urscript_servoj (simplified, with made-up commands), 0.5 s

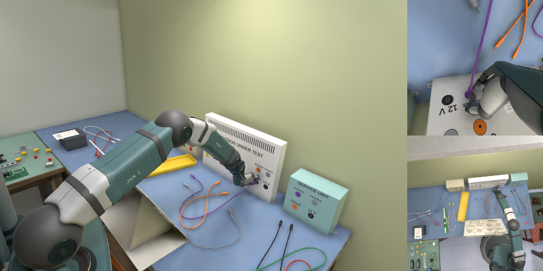R joints -26 63 69 7 -128, 769 300 69, 93 -8 -36, -25 58 -78, 7, tips 16 29 107, 19 57 108, 6 45 62. Torso joints 623. Base. Camera 157 -439 720, 39 81 -43, 91 -41 5
servoj([-0.4471, 1.0951, 1.2029, 0.1243, -2.2383])
rq_move(238)
set_thumb([0.016, 0.029, 0.107])
set_index([0.019, 0.057, 0.108])
set_middle([0.006, 0.045, 0.062])
set_torso([0.623])
set_base([0.000, 0.000, 0.0000])

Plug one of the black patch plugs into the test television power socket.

servoj([-0.4701, 1.0274, 1.2945, 0.1007, -2.2341])
rq_move(220)
set_thumb([0.017, 0.027, 0.106])
set_index([0.017, 0.067, 0.107])
set_middle([0.006, 0.044, 0.074])
set_base([0.000, 0.000, 0.0002])
